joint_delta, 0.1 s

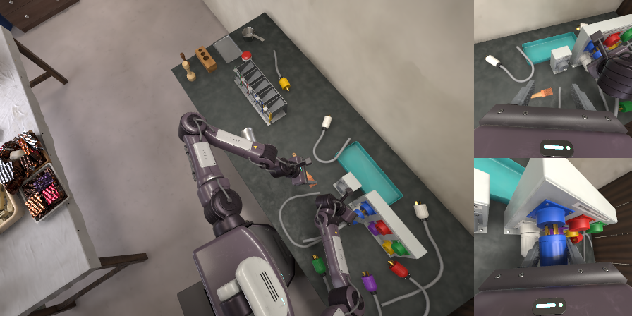R joints 45 0 -88 65 18 -98 39, 544 -3 155, 55 -54 -64, 7 -73 68, 49. L joints 57 89 -85 134 -24 -28 92, 445 245 278, 63 -23 -75, -34 -94 0, 74. Torso joints 899. Base. Camera 170 75 1393, 2 33 -94, 89 -44 -13

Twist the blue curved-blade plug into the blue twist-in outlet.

R500495505491498505497490 B500500500
